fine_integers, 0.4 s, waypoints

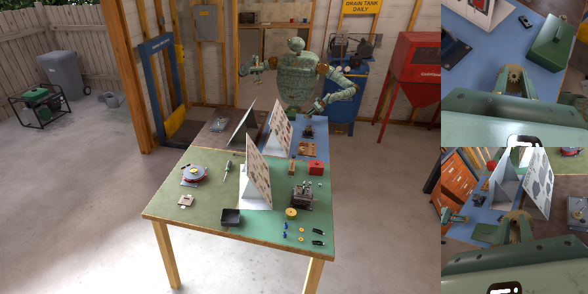R 499 -213 339, 67 48 -57, 58 -81 0, 21. L 454 246 75, 43 -63 -65, -82 -57 1, 26. Base. Camera 2564 666 1150, -70 -44 -56, -51 86 -5
49919,-21265,33949,-24303,-7865,-12800,2059,45447,24612,7517,22546,-11793,10309,2577,0,0,0

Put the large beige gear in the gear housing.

49898,-21273,33962,-24300,-7864,-12803,1164,46909,22120,16308,23853,-9914,11050,1232,3,-24,-1
